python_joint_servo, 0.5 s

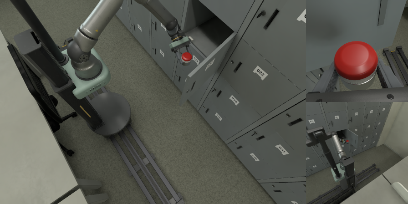R joints -1 47 -15 99 -66 55 -44, 549 -287 153, -9 -85 -51, -99 10 1, 61. Torso joints 530. Camera -11 -749 1114, 23 33 -92, 82 -57 0
arm.servo_j([-0.009, 0.822, -0.255, 1.724, -1.144, 0.964, -0.768])
arm.gripper.move(0.061)
torso.move(0.530)

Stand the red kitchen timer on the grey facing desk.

arm.servo_j([0.034, 0.711, -0.287, 1.929, -1.024, 1.060, -0.638])
arm.gripper.move(0.051)
torso.move(0.531)
